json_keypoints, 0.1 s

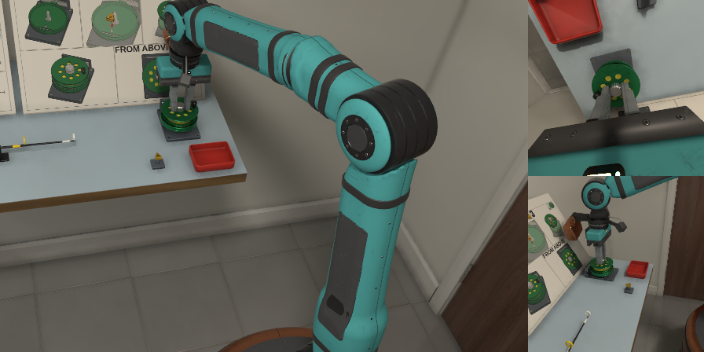R 534 412 64, 0 0 -100, -39 92 0, 21. Camera -626 282 1030, 71 -6 -70, 8 -98 16
{"arm": {"points": [533.9, 412.1, 183.6, 541.8, 393.4, 63.6, 525.7, 430.8, 63.6]}}

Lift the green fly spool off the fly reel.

{"arm": {"points": [534.2, 411.3, 204.0, 538.0, 402.2, 84.0, 530.1, 420.6, 84.1]}}
